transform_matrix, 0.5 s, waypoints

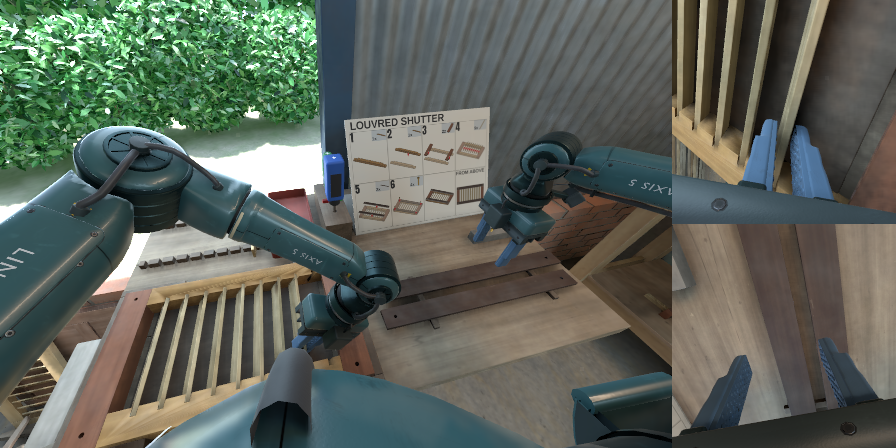R 399 -384 106, 0 0 -100, -100 -8 0, 60. L 296 19 27, -5 57 -82, 6 -81 -58, 14. Base. Head -9 43. Camera 111 -13 493, 72 -11 -68, -15 -99 0
right matrix: 0.078 -0.997 -0.005 0.399 -0.997 -0.078 0.003 -0.384 -0.003 0.005 -1.000 0.106; gripper: 0.060
left matrix: 0.997 0.064 -0.046 0.296 0.079 -0.815 0.574 0.019 -0.001 -0.576 -0.817 0.027; gripper: 0.014
base: 0.000 0.000 0.000
head: -0.152 0.751

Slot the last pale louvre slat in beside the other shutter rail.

right matrix: 0.089 -0.996 -0.004 0.399 -0.996 -0.089 -0.001 -0.384 0.000 0.004 -1.000 0.106
left matrix: 0.997 0.064 -0.047 0.314 0.079 -0.815 0.574 0.009 -0.001 -0.576 -0.818 0.054
head: -0.158 0.746
